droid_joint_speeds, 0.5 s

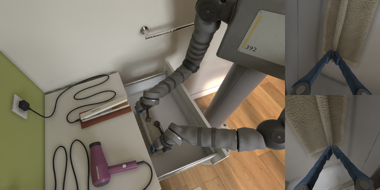R joints -7 3 12 107 125 116 75, 356 -428 648, 2 -38 -93, 80 -55 24, 3. L joints 53 -12 -94 51 65 -59 -37, 508 -221 649, 23 -30 -93, -75 54 -37, 3. Camera 693 -96 1536, -42 -36 -83, -57 82 -7

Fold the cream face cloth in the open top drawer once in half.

[0.03, 0.00, 0.01, -0.06, 0.02, -0.04, 0.02, 1.00, -0.01, -0.06, 0.01, -0.14, 0.03, 0.05, -0.10, 1.00]
